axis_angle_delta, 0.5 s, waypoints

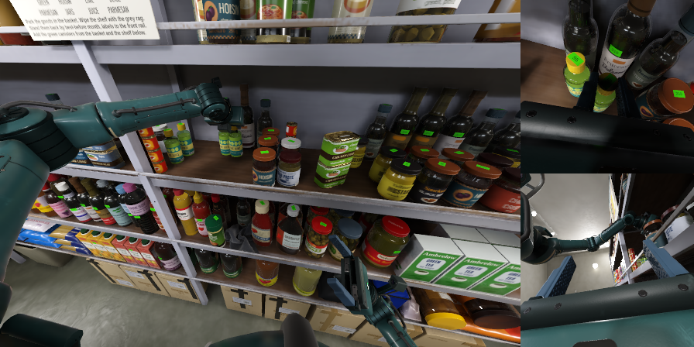R 357 -116 1046, 12 65 75, 99 -17 -1, 100. L 692 212 1225, 82 2 -57, 3 -100 1, 27. Base. Head 10 35. Camera 116 16 1438, 81 14 -57, 17 -98 0

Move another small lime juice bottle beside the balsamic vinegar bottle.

right position: 0.0 0.0 0.0
left position: 1.4 -0.3 -0.2; rotation: -0.05 0.32 -0.95 1.6; gripper: 0.0
base: 0.0 0.0 0.0
